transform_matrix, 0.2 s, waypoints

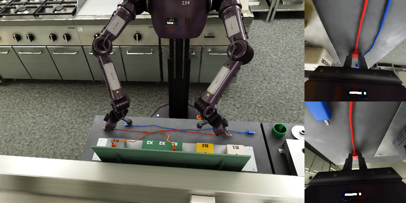R 477 -402 17, 0 -55 -83, 100 0 0, 17. L 475 277 18, 0 54 -84, -100 -1 0, 17. Base. Camera 1214 38 1074, -67 -14 -73, -12 99 -8
right matrix: -0.001 1.000 -0.003 0.477 0.834 -0.001 -0.552 -0.402 -0.552 -0.003 -0.834 0.017; gripper: 0.017
left matrix: 0.009 -1.000 -0.005 0.475 -0.841 -0.010 0.540 0.277 -0.541 -0.001 -0.841 0.018; gripper: 0.017
base: 0.000 0.000 0.000

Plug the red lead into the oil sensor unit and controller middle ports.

right matrix: -0.001 1.000 -0.004 0.477 0.834 -0.001 -0.552 -0.402 -0.552 -0.003 -0.834 0.016; gripper: 0.000
left matrix: 0.009 -1.000 -0.005 0.475 -0.839 -0.010 0.544 0.277 -0.544 -0.001 -0.839 0.017; gripper: 0.000
